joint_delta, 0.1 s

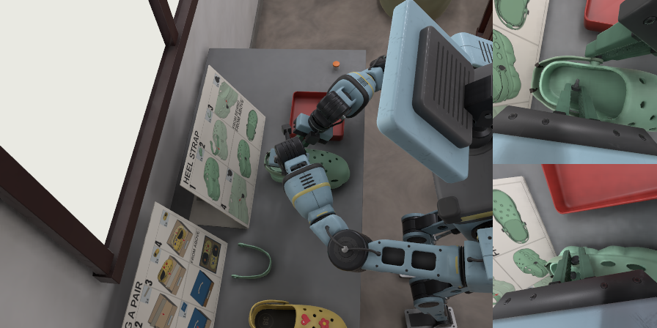R joints 57 43 -34 127 -146 94 143, 504 -243 66, 51 4 -86, -86 10 -51, 15. L joints 99 -8 -76 63 68 -74 -31, 536 -174 61, 8 -35 -93, -98 12 -13, 15. Torso joints 372. Base. Camera 475 583 1341, 13 -51 -85, -99 -3 -13

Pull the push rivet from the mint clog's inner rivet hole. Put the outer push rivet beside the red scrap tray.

R497504503501503497498485 L497512501512499499499485 B500500500
